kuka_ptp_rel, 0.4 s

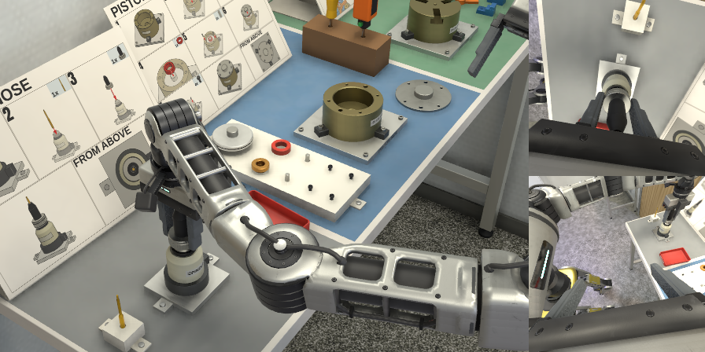R joints 76 47 -28 131 -61 86 -2, 276 -78 1197, 3 74 -67, 100 2 6, 110. L joints 83 31 -72 52 -104 98 114, 591 287 963, 0 0 -100, 100 10 0, 42. Torso joints 409. Camera -112 851 1815, 53 -56 -64, -73 -68 -1

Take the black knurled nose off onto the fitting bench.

R: PTP_REL {A1 0.30, A2 -0.13, A3 -0.01, A4 -0.19, A5 0.11, A6 0.12, A7 0.13}
L: PTP_REL {A1 -1.44, A2 -0.44, A3 4.25, A4 0.20, A5 -3.23, A6 1.84, A7 35.75}
L: GRIP(30.2)
SET_torso({t1 -1.4})
